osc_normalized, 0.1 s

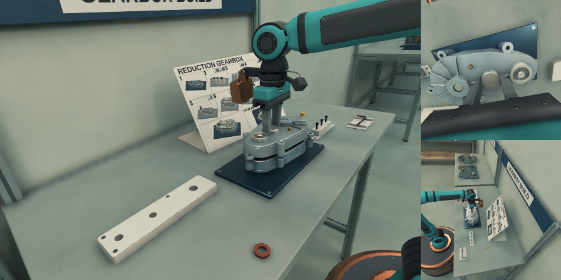R 482 63 111, 0 0 -100, 5 100 0, 38. Camera 181 633 382, 62 -66 -42, -75 -65 -8

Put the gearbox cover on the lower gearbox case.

[0.000, -0.001, -0.013, 0.000, 0.000, 0.000, 0.50]
